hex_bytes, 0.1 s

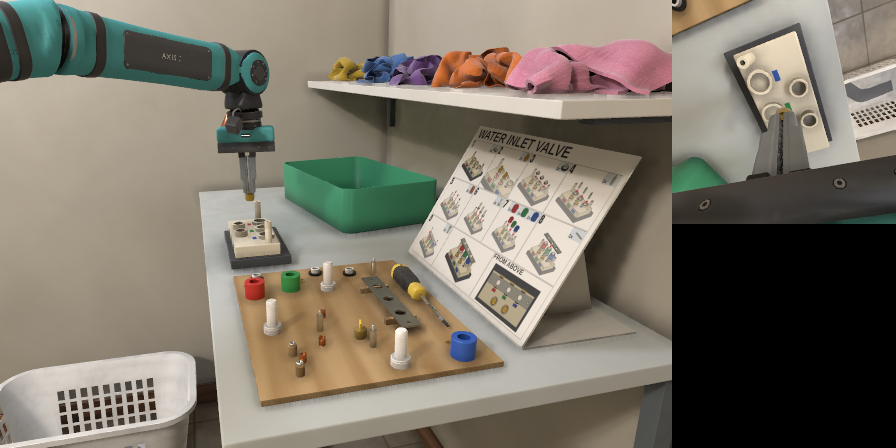R -179 226 1047, 1 100 0, -99 1 -15, 2. Camera 376, 0 28 96, 100 1 0

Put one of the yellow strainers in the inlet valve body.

75A8428708027FF7A3FFF
